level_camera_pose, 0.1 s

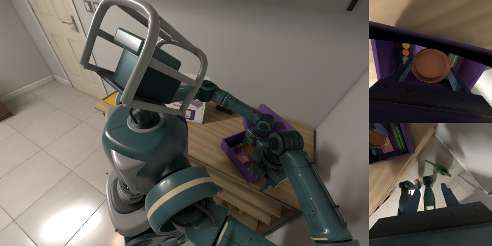R 264 534 262, 0 100 0, 42 0 -91, 52. L 361 700 505, -1 100 1, 41 1 -91, 87. Base. Camera 776, 2 71 71, 100 -3 0
R566634315500600500542500409052 L590675376499600501541501409087 B500500500

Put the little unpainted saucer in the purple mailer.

L590683376500600501541501409084
